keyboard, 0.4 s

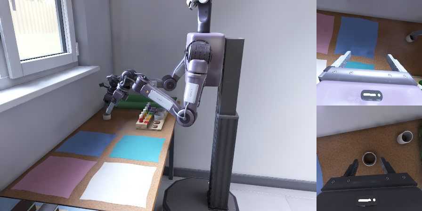R -351 532 1473, -33 94 8, 24 0 97, 67. L -250 421 1178, -49 87 8, 15 -1 99, 110. Base. Camera 606, 0 33 95, 100 -1 0

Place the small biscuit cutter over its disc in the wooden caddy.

R> a2 f11 w1
